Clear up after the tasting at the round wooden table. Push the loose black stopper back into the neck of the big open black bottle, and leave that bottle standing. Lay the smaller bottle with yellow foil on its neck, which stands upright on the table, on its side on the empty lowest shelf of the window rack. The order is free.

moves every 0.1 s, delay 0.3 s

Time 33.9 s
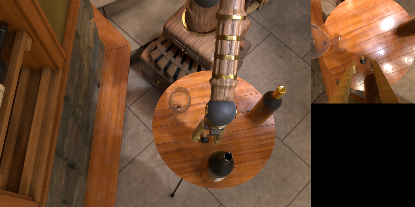C570 R550833336500600500600500494062

hold
R500508501501500500495
R500516501503499500489
R501522501504499500500
R501523500504499499486
R500521500503500499500
R500517501503500500500
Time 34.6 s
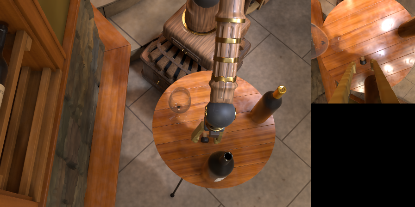C570 R550837336500600501600500494062

R500509501
R500503500
hold
R500500500500500500484
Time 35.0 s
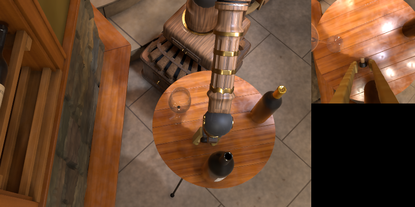C570 R550846336501600507600500495048

hold
hold
hold
hold
hold
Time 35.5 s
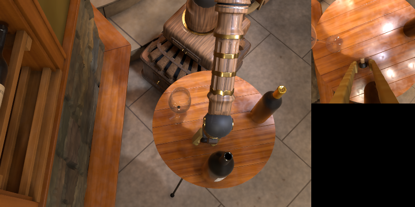C570 R550847336500600507600500495048

hold
R500499500500500500497
hold
R500500500500500500496
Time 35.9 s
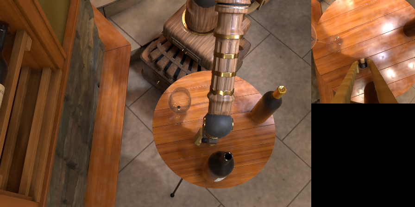C570 R550847336500600507600500495033

R500500500500500500508
hold
hold
hold
hold
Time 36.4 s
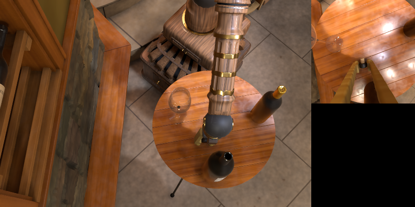C570 R550847336500600507600500495032

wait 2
R500491500499500500500
R500481500498499499500
R500473500494498497500
R500471500490497495500
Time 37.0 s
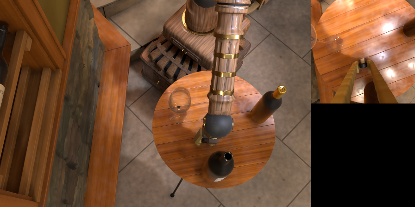C570 R550847336500600507600500495032

R500469499487496493500
R501469499485496493500
R501469499484496493500
R501468499483496493500
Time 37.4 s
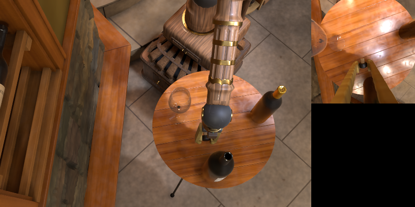C570 R550838336503600501600497497032

R500466499483496493500
R500466499483497494500
R499465499483498495500
R500464498482498496500
